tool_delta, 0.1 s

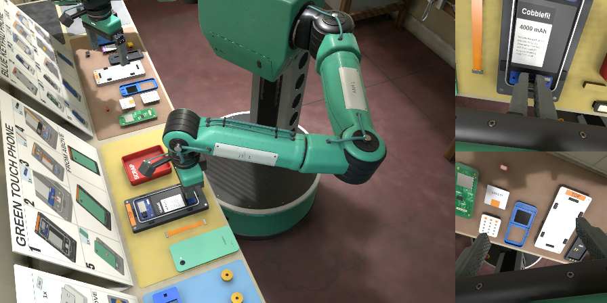R -331 734 1010, 0 100 0, -79 0 61, 110. L -89 842 610, 0 100 0, -38 0 93, 8. Base. Camera 1680, 0 75 66, 100 -1 0

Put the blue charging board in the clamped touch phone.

R500500500 L500501503500500500499 B500500500
